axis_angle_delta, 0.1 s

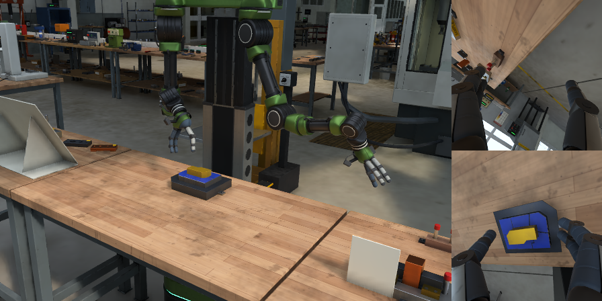R 399 61 1065, 24 20 -95, -24 -94 -26, 103, tips 0 -61 146, 12 59 146, -12 59 147. L 246 824 1027, 19 62 -77, -83 -32 -46, 126, tips 0 75 145, 12 -74 147, -12 -74 147. Base. Camera 1803 992 1621, -84 -44 -32, -47 88 2

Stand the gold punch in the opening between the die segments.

right position: 2.2 -4.3 0.5; rotation: 0.51 -0.66 -0.55 11.8; gripper: 10.3; thumb: 0.0 0.0 0.0; index: 0.0 0.0 0.0; middle: 0.0 0.0 0.0
left position: 0.0 0.0 0.0; rotation: 0.30 -0.95 0.12 0.1
base: 0.0 0.0 0.0
